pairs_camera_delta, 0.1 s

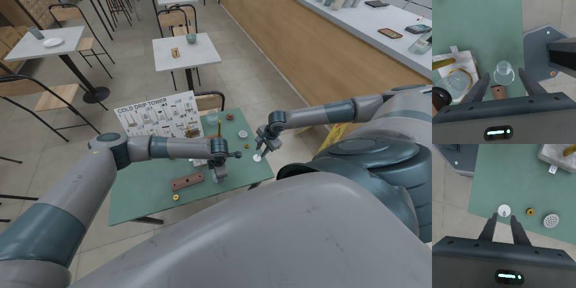R 252 43 809, 0 52 85, -44 -77 47, 38. L 8 155 748, 0 52 85, 28 82 -50, 83. Base. Camera 803, 0 -52 -85

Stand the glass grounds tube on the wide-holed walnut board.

R: position x=+0 y=+0 z=+0 | L: position x=+0 y=+4 z=+7 rotation rx=+0.1 ry=+0.1 rz=+0.0 | base forward=+0 left=+0 turn_left=+0.0
